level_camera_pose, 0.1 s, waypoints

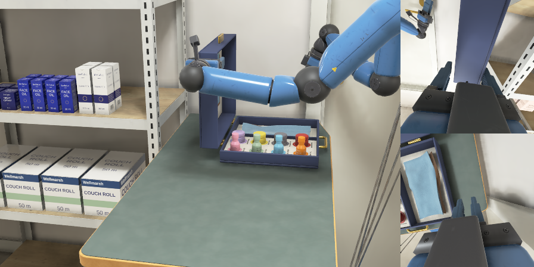R 394 502 1970, -39 91 10, 26 0 97, 20. L 22 321 1585, 22 0 98, -98 -2 22, 70. Base. Camera 661, -1 33 94, 100 2 0
R599626742461591510526500597020 L506580646522500598402498522070 B500500500

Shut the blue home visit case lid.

R599626742462592510526500596020 L515580644522500597404485522067
